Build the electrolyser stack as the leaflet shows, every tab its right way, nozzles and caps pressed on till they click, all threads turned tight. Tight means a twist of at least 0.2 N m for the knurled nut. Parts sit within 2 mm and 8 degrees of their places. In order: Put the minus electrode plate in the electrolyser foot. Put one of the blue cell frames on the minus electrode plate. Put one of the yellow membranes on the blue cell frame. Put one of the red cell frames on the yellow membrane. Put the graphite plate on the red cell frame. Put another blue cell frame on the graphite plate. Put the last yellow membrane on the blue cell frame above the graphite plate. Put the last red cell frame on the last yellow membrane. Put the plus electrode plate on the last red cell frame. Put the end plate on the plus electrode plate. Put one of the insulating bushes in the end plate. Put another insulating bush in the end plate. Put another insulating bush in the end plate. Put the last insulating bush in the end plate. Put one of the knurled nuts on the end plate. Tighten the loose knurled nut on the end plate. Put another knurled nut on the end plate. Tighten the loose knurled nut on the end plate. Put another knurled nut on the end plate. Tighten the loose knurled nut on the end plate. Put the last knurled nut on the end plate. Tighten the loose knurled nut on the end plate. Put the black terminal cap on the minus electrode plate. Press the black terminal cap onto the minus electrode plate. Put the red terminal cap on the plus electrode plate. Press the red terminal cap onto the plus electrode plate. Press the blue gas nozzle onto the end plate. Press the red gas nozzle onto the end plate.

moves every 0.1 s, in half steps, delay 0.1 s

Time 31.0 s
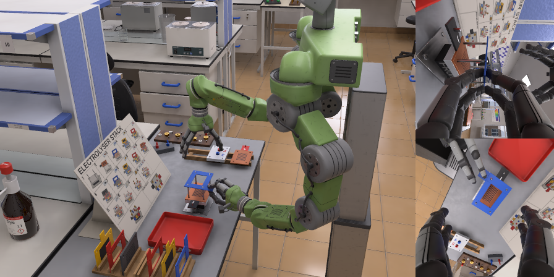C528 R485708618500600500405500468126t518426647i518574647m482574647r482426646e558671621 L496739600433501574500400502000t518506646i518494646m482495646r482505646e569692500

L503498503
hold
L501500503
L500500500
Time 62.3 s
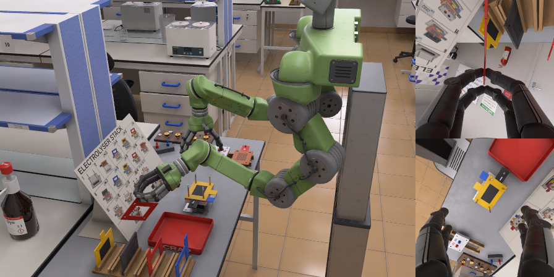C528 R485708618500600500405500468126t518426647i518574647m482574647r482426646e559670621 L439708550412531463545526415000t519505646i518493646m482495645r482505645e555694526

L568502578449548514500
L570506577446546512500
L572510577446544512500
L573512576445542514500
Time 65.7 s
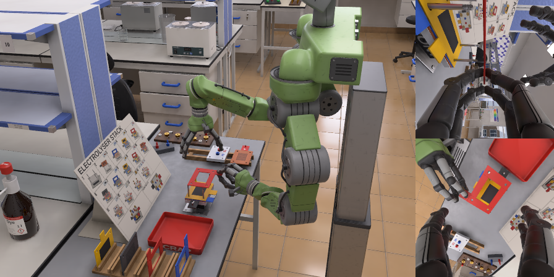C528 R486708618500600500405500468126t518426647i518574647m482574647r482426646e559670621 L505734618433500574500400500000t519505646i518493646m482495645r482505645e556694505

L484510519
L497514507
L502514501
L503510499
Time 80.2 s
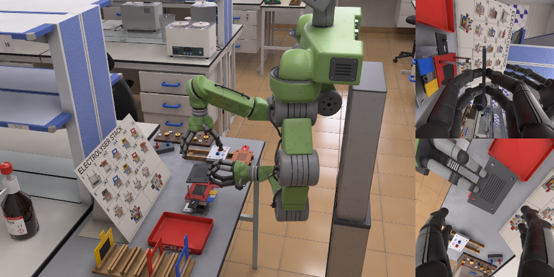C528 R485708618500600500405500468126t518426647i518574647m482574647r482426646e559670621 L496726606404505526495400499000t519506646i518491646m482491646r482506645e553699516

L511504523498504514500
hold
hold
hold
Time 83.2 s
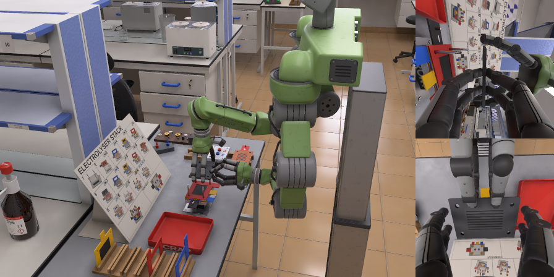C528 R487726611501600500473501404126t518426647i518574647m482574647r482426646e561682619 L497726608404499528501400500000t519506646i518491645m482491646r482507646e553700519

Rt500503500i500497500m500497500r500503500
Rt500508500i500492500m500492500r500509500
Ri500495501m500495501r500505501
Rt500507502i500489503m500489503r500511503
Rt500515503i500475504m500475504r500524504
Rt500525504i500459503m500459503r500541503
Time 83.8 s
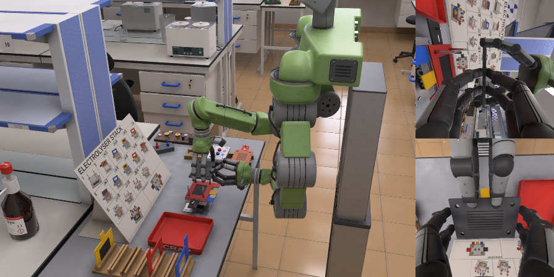C528 R487726611501600500473501404118t518434647i518568648m482568648r482433648e561682619 L497726608404499528501400500000t519506646i518491646m482491646r482507646e553700519

Rt500527503i500459502m500458502r500542502
hold
Rr500541501
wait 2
Lt500489494i500518491m500518491r500484492
Lt500501500i500501500m500501500r500499500
Li500499500m500499500r500501500
R503500499 Lt500501500i500499500m500499500r500501500
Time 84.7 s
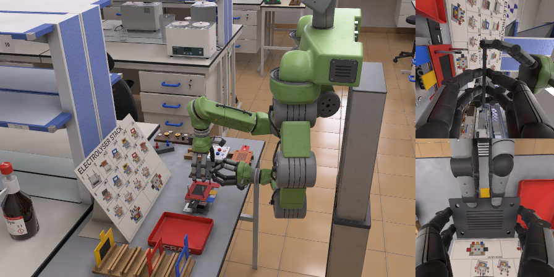C528 R487726611501600500473501404114t518435648i518565648m482565648r482436648e561682619 L497727608404499528501400500001t519507646i518490646m482490646r482507646e553700519

Lt500501499i500499499m500499499r500501499
Lt500502500i500498500m500498500r500502500
Lt500507500i500494500m500494500r500508500
Lt500507501i500493501m500493501
Lm500495500
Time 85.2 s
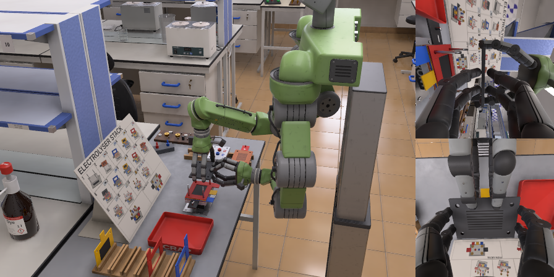C528 R487726611501600500473501404114t518435648i518565648m482565648r482436648e561682619 L497726608404499528501400500012t519513646i518485646m482485646r482512646e553700519

Lt500503500i500499500m500499500
Li500501500m500501500r500501501
Lt500501500
hold
L505500498
L518500495
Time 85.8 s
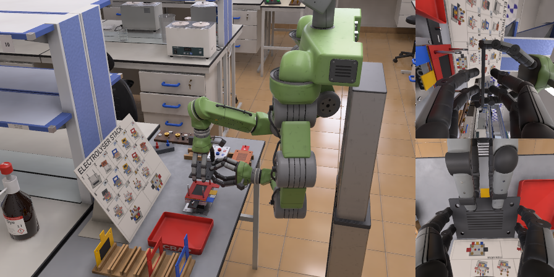C528 R487726611501600500473501404114t518435648i518565648m482565648r482436648e561682619 L497726608404499528501400500019t519517646i518483647m482483647r482517647e553700519

L533498491
L544498485501498498500
L553500480503498497500
L548498474515496491500
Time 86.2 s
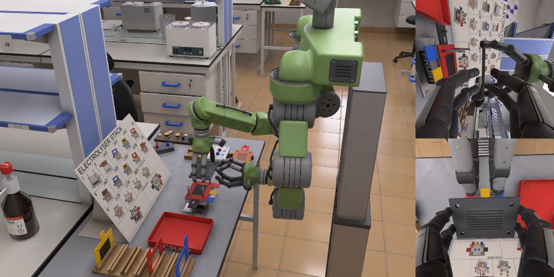C528 R487726611501600500473501404114t518435648i518565648m482565648r482436648e561682619 L504726606404500527500400499018t519517646i518483647m482483647r482517647e552700518

L527496466528490482500
L505494456540482475500
L488492446549472470500
L478490437553464472500
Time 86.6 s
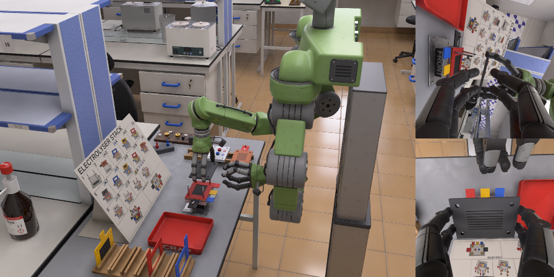C528 R487726611501600500473501404114t518435648i518565648m482565648r482436648e561682619 L508726598402508520487404477018t519517646i518483647m482483647r482517647e550700515

L474490433551460475500
L469490433549456479500
L464490430549452481500
L461490431547448484500
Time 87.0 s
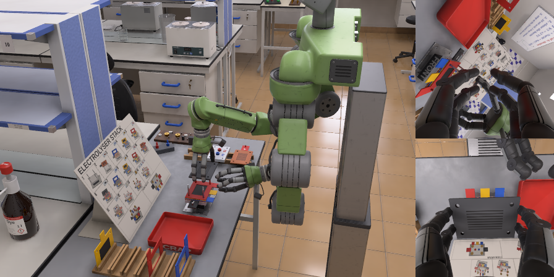C528 R487726611501600500473501404114t518435648i518565648m482565648r482436648e561682619 L502725583403523497484422439018t519517646i518483647m482483647r482517647e551698510

L460490433545446488500
L460490435544446490500
L460490433542444491500
L462490434541444492500
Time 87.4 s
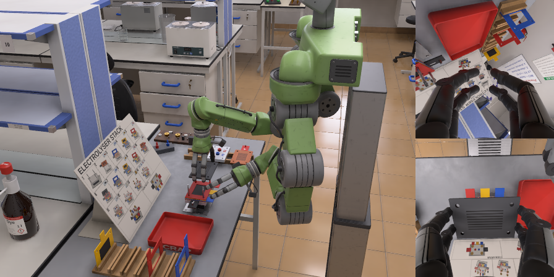C528 R487726611501600500473501404114t518435648i518565648m482565648r482436648e561682619 L493723568412537472505448415018t519517646i518483647m482483647r482517647e554698509

L461492436540442494500
L462492434539440496500
L462492434538440498500
L464494435536440499500
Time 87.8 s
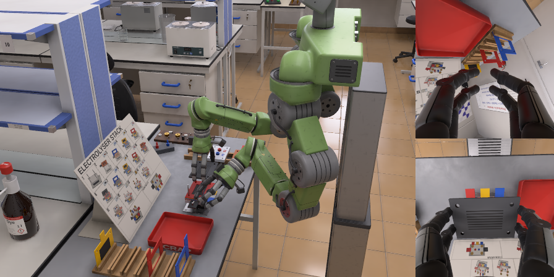C528 R487726611501600500473501404114t518435648i518565648m482565648r482436648e561682619 L484722552433554449545475414018t519517646i518483647m482483647r482517647e559697515

L465496433534440498500
L467498434534440498500
L468500435535438496500
L470502436535440496500
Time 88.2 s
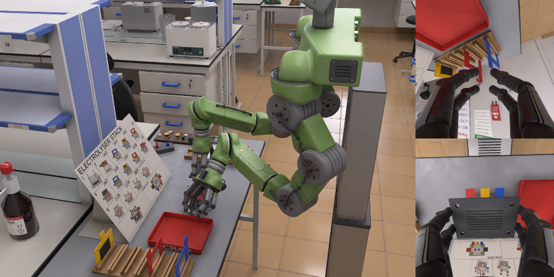C528 R487726611501600500473501404114t518435648i518565648m482565648r482436648e561682619 L479723540455567441574491434018t519517646i518483647m482483647r482517647e559697521

L474506437536442494500
L479508446531450495500
L485508460524462496500
L491504476514476498500
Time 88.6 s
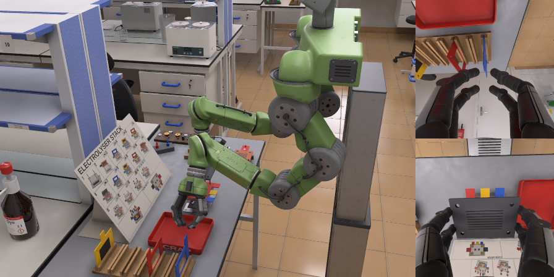C528 R487726611501600500473501404114t518435648i518565648m482565648r482436648e561682619 L473726527483584448595499469018t519517646i518483647m482483647r482517647e551693528

L498500490507490499500
hold
hold
hold
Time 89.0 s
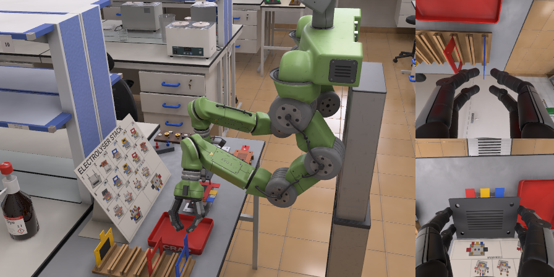C528 R487726611501600501473501404114t518435648i518565648m482565648r482436648e561682619 L473726526486585450596500473018t519517646i518483647m482483647r482517647e550693529

hold
R493510501
R486522502
R480532504
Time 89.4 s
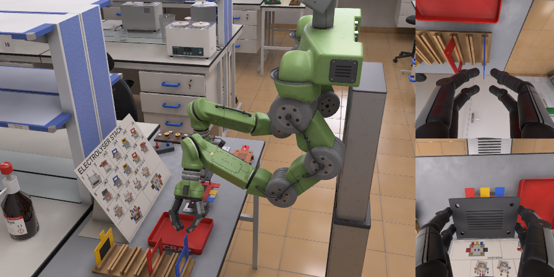C528 R486728611501600501473501404114t518435648i518565648m482565648r482436648e560683619 L473726526486585450596500473018t519517646i518483647m482483647r482517647e550693529

R480536506
R485532504
R492522503
R499512502
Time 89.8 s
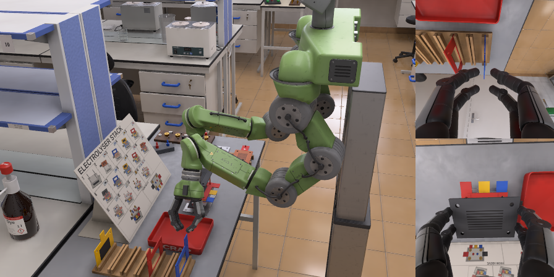C528 R482735612501600501473501404114t518435648i518565648m482565648r482436648e557686619 L473726526486585450596500473018t519517646i518483647m482483647r482517647e550693529

R502506501
R503502499501500503500
R503500499
R503502499
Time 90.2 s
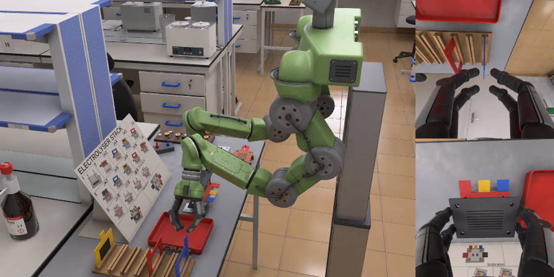C528 R482736612500600501473501404114t518435648i518565648m482565648r482436648e557687619 L473726526486585450596500473018t519517646i518483647m482483647r482517647e550693528

R504502502
Rt500525502i500459501r500542501
R502500501
hold
hold
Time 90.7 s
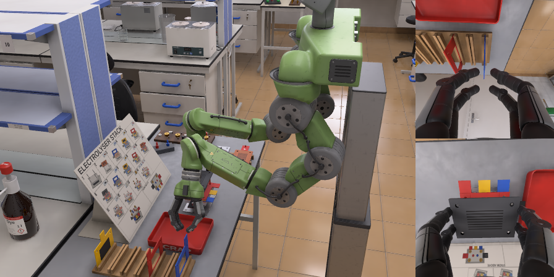C528 R482737612500600501473501404114t518435648i518565648m482565648r482436648e557687619 L473726526486585450596500473018t519517646i518483647m482483647r482517647e550693529

hold
R502502501
R502506501
R503506499
R503506499
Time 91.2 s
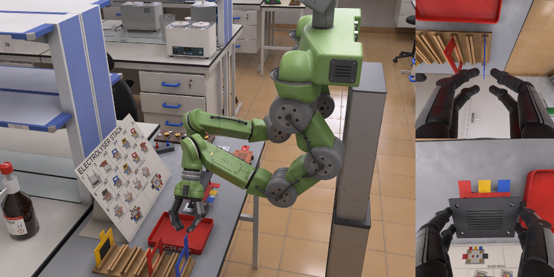C528 R482738612500600501473501404114t518435648i518565648m482565648r482436648e557688619 L473726526486585450596500473018t519517646i518483647m482483647r482517647e550693529

R503506499
R502504501
hold
R502500501
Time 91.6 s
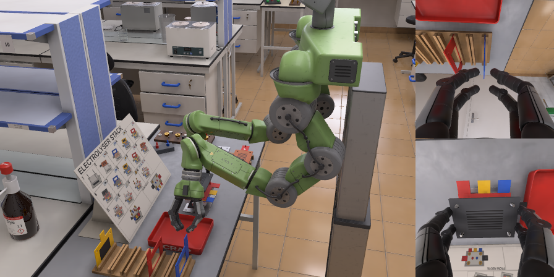C528 R482739612500600501473501404114t518435648i518565648m482565648r482436648e558688619 L473726526486585450596500473018t519517646i518483647m482483647r482517647e550693529

R502500501
R502500501
R500500500
hold
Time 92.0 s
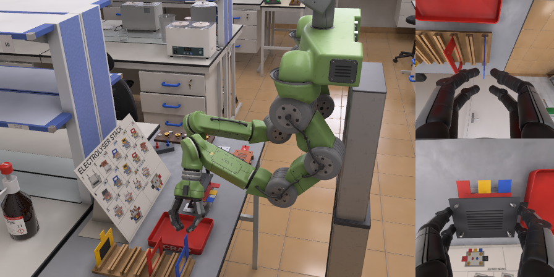C528 R482740612500600501473501404114t518435648i518565648m482565648r482436648e558688619 L473726526486585450596500473018t519517646i518483647m482483647r482517647e550693529

R503500499499500502500
hold
hold
R502498501
hold
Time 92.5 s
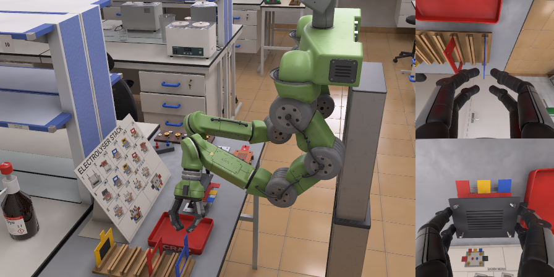C528 R482740612500600501472501404114t518435648i518565648m482565648r482436648e558689619 L473726526486585450596500473018t519517646i518483647m482483647r482517647e550693529

R502508501
R502518501
R502526501
R500526500
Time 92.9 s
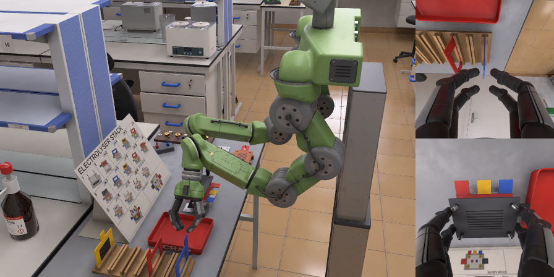C528 R482743612500600501473501404114t518435648i518565648m482565648r482436648e558690619 L473726526486585450596500473018t519517646i518483647m482483647r482517647e550693529

R503522499
R503518499
R503516499
R502510501
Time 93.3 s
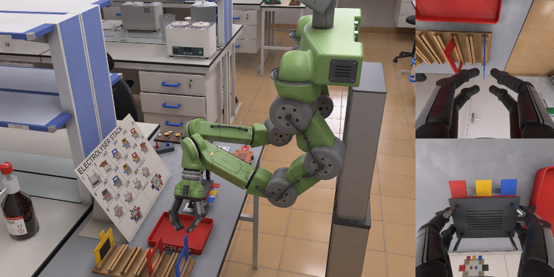C528 R482748612500600501473501404114t518435648i518565648m482565648r482436648e559692619 L473726526486585450596500473018t519517646i518483647m482483647r482517647e550693529

R502504501
hold
hold
hold
Rt500512502i500479503m500479503r500521503 Lt500499500i500502499m500502499r500497499
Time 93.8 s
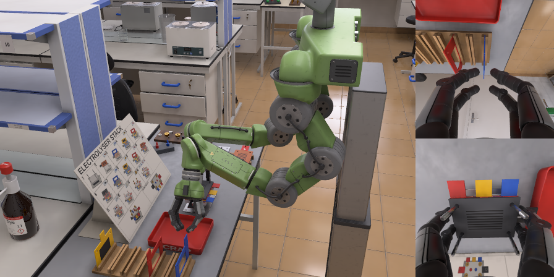C528 R482749612499600501473501404114t518435648i518565648m482565648r482436648e559692619 L473726526486585450596500473018t519517646i518483647m482483647r482517647e550693529

Rt500499500i500500501m500500501r500500501 Lt500495498i500508497m500508497r500492497
Ri500501500m500501500r500499500 Lt500499500i500502500m500502500r500497499
Rt500499500i500501500m500501500r500499500 Lt500497499i500505499m500505499r500494498
Rt500499500i500501500m500501500r500499500 Lt500501502i500497502m500497502r500504502
Rt500498501i500502501r500498501 Lt500501501
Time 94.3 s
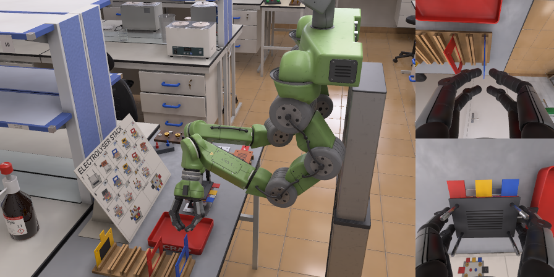C528 R482749612499600501473500404119t518433648i518568648m482568648r482433648e559692619 L473726526486585450596500473011t519514646i518487645m482487645r482511645e550693529

Rt500494500i500504500m500503500r500496500
Rt500494499i500504499m500504499r500496499 Lr500502500
Rm500504499r500496499
Ri500502499m500503499r500497499
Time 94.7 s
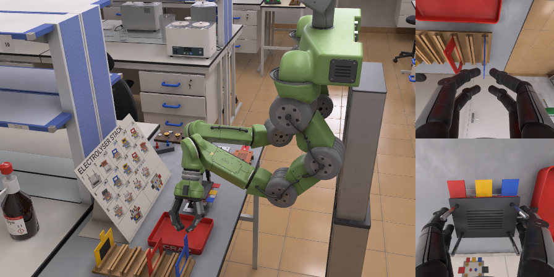C528 R482749612499600501473500404126t518426647i518572647m482572647r482427647e559692619 L473726526486585450596500473015t519515647i518485647m482485647r482515646e550693529

Ri500502499r500498499
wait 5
R502494501
R502486501
R503472499
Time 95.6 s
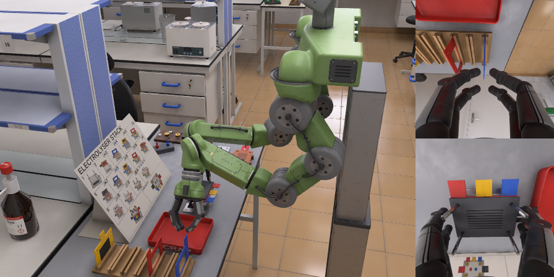C528 R482748612499600501473501404126t518426647i518574647m482573647r482426647e559691619 L473726526486585450596500473015t519515647i518485647m482485647r482515646e550693529

R503452499
R503432499
R502418501500502500500
R502408501497516501500
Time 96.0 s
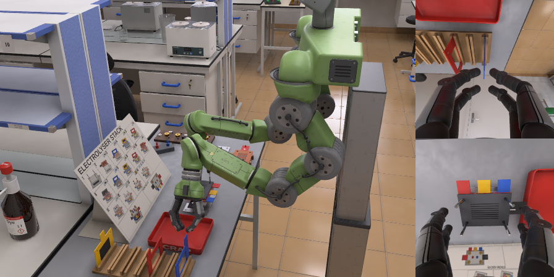C528 R482735612499600501472500404126t518426647i518574647m482573647r482426647e558686619 L473726526486585450596500473015t519515647i518485647m482485647r482515646e550693529

R502402501495538506500
R504404502495550506500
R507412503496548500500e491452500
R508430502498538495500
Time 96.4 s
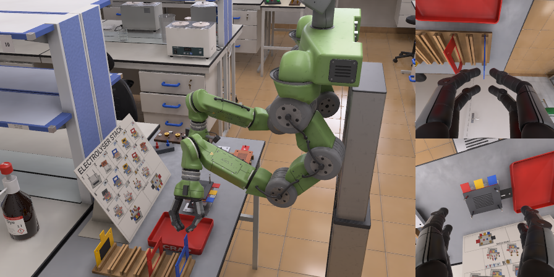C528 R482717612495600499448496415126t518426647i518574647m482573647r482426647e559679620 L473726526486585450596500473015t519515647i518485647m482485647r482515646e550693529

R506450501502526492500e481460498 Le500500500
R504472500502514490500e484472497 Le500504500
R502486501503506495500
hold
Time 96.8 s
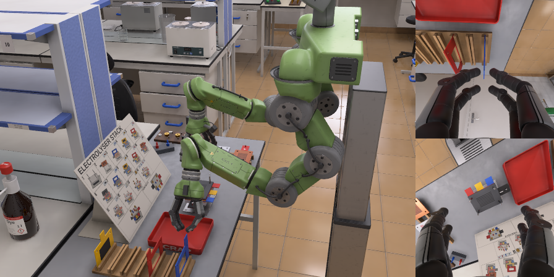C528 R483708613500600500434500425126t518426647i518574647m482573647r482426647e556671619 L473726526486585450596500473015t519515647i518485647m482485647r482515646e550692529

hold
R504500500
hold
hold
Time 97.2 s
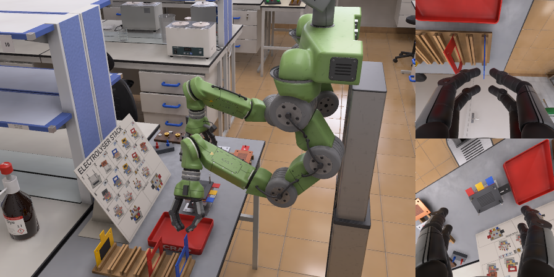C528 R483708613500600500434500425126t518426647i518574647m482573647r482426647e556670619 L473726526486585450596500473015t519515647i518485647m482485647r482515646e550693528

L502500501
hold
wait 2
L502508496
L498518490
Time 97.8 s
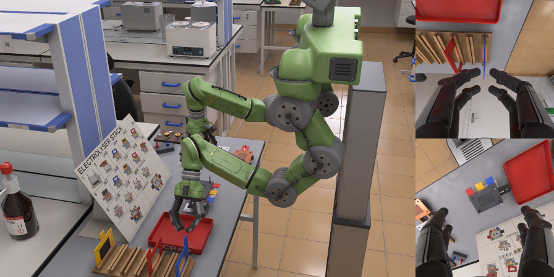C528 R483708613500600500434500425126t518426647i518574647m482573647r482426647e556670619 L473727526486585450596500473015t519515647i518485647m482485647r482515646e550693528

L498524486
L497524483
L498522486
L499518488
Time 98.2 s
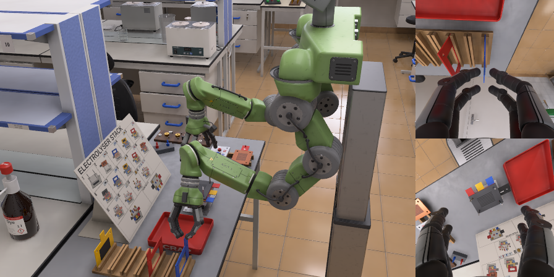C528 R483708613500600500434500425126t518426647i518574647m482573647r482426647e556670619 L472731523486585450596500473015t519515647i518485647m482485647r482515646e551695528

L501510494
hold
hold
Lt500497500i500503500m500503500r500498500
Lt500495500i500505500m500505500r500496500
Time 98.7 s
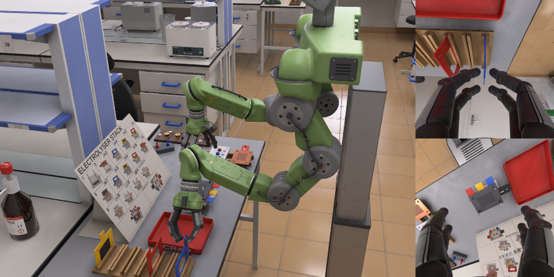C528 R483708613500600500434500425126t518426647i518574647m482573647r482426647e556670619 L472733522486585450596500473015t519515647i518485647m482485647r482515646e551695528

Lt500495500i500506500m500506500r500496500
Lt500495500i500506500m500506500r500496500
Lt500495500i500506500m500506500r500495500
Lt500495500i500506500m500506500
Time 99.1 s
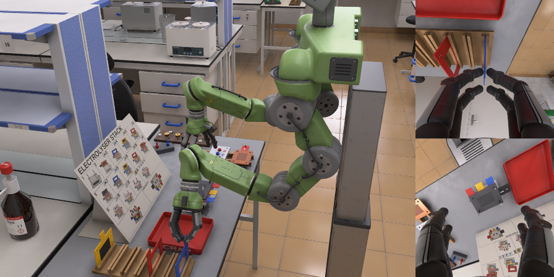C528 R483708613500600500434500425126t518426647i518574647m482573647r482426647e556670619 L472733522486585450596500473003t519509647i518491647m482491647r482511646e551695528

Lt500499499i500501499r500495500
Lt500500499r500495500
Lt500490495i500515493m500513493r500488494
Lt500480490i500528485m500526484r500476485
Lt500474485i500536477m500534475r500468477
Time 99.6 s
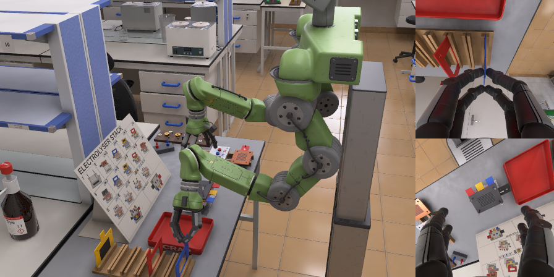C528 R483708613500600500434500425126t518426647i518574647m482573647r482426647e556670619 L472733522486585450596500473000t519508646i518492647m482494647r482507647e551695528

L502496501m500533477r500469479
L502486501t500476486
L503472499
L503464499
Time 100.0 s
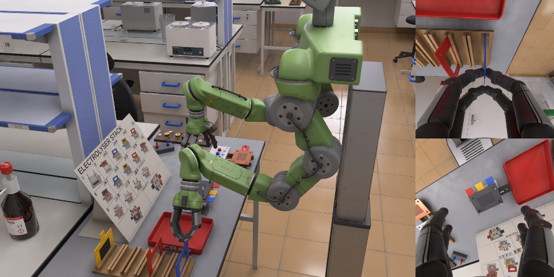C528 R483708613500600500434500425126t518426647i518574647m482573647r482426647e556670619 L472732522486585450596500473000t519506646i518494646m482496646r482505645e551695528

L502460501
L504456506495504502500e495498502
L508454512489510506500
L515466529480524510500
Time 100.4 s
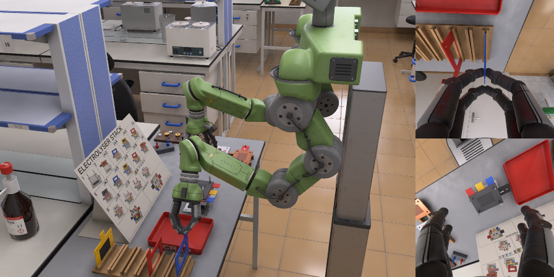C528 R483708613500600500434500425126t518426647i518574647m482573647r482426647e556670619 L472724522485585449596500472000t519506646i518494646m482496646r482505645e550693528

L521482545471536515500
L526494554464546516500
L529498557461552517500
L529500557464556516500
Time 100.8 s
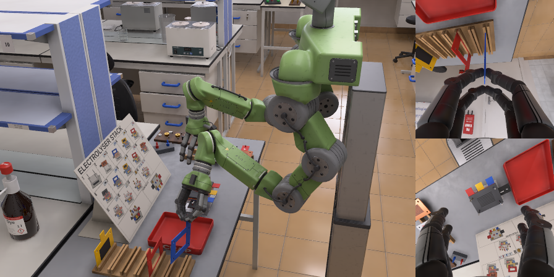C528 R483708613500600500434500425126t518426647i518574647m482573647r482426647e556671619 L475719530463571440586501449000t519506646i518494646m482496646r482505645e557696524

L529504557463558514500
L529508555464558512500
L530512554464558512500
L528514553462558511500
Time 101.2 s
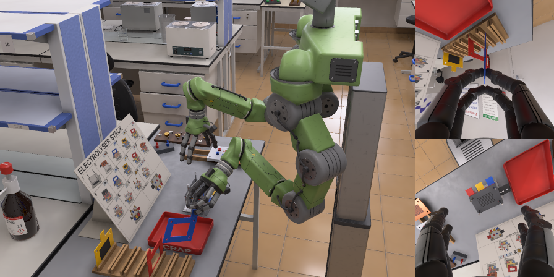C528 R483708613500600500434500425126t518426647i518574647m482573647r482426647e555671619 L480719543432549445558491419000t519506646i518494646m482496646r482505645e563698513

L529514551461556513500
L530514549461556513500
L531516547461556513500
L532518546460554515500
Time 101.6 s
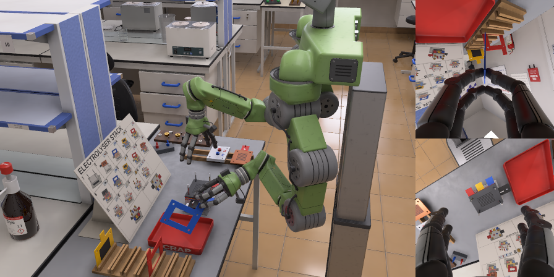C528 R483708613500600500434500425126t518426647i518574647m482573647r482426647e555671619 L485721555410529467524470408000t519506646i518494646m482496646r482505645e560697501

L530518545458554518500
L528518544458552520500
L529520542458552520500
L529520542457550522500
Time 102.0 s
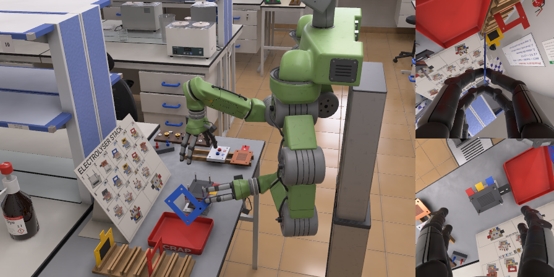C528 R483708613500600500434500425126t518426647i518574647m482573647r482426647e555671619 L491724565401512498495444418000t519506646i518494646m482496646r482505645e554695493

L527518541458550525500
L526518543458548529500
L526518545457546531500
L523518550456546533500
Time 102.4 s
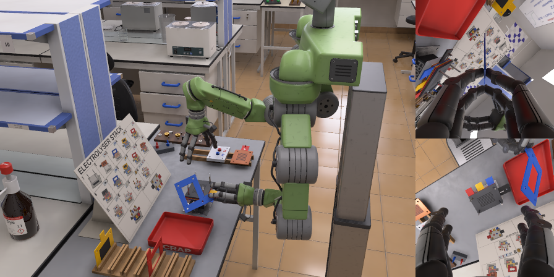C528 R483708613500600500434500425126t518426647i518574647m482573647r482426647e555671619 L497727577406497535482417447000t519506646i518494646m482496646r482505645e551693487

L521516554455544534500
L520516556454542532500
L517516559454538527500
L510514549459530521500
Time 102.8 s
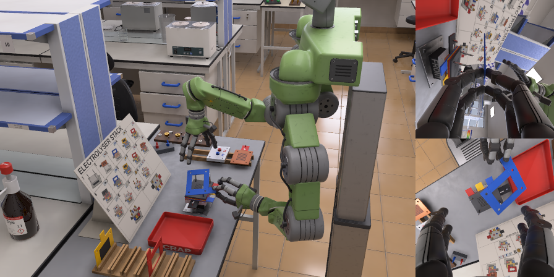C528 R483708613500600500434500425126t518426647i518574647m482573647r482426647e555671619 L501730588421493560491403477000t519506646i518494646m482496646r482505645e558692486

L504512535469522514500
L501508518482512505500e530504507
Le514504502
hold
